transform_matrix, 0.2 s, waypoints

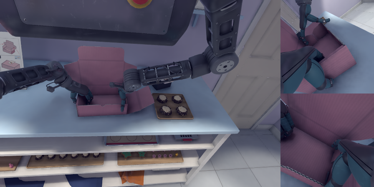R 223 -81 45, -14 10 -99, 99 -2 -14, 96, tips 15 -36 106, 21 130 107, 4 130 108, -13 131 104. L 250 122 18, 4 0 -100, -2 100 0, 32, tips 15 -26 123, 21 -72 125, 4 -73 124, -12 -71 122. Base. Camera -376 -10 624, 74 -21 -64, -16 -98 13
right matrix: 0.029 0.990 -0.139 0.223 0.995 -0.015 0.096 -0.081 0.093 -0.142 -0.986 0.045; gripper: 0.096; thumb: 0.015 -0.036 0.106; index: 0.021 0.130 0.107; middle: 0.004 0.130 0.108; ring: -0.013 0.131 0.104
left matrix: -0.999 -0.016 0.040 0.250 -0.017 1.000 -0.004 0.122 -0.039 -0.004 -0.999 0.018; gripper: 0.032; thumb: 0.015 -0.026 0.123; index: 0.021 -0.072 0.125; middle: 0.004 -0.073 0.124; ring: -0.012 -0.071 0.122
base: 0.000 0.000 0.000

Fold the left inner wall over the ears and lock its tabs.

right matrix: 0.031 0.990 -0.136 0.223 0.995 -0.017 0.099 -0.081 0.096 -0.139 -0.986 0.041; thumb: 0.015 -0.033 0.109; middle: 0.001 0.129 0.109; ring: -0.008 0.130 0.105
left matrix: -0.999 -0.016 0.039 0.250 -0.016 1.000 -0.005 0.124 -0.039 -0.006 -0.999 0.018; gripper: 0.014; thumb: 0.015 -0.036 0.121; index: 0.021 -0.066 0.124; middle: 0.004 -0.069 0.124; ring: -0.012 -0.070 0.121
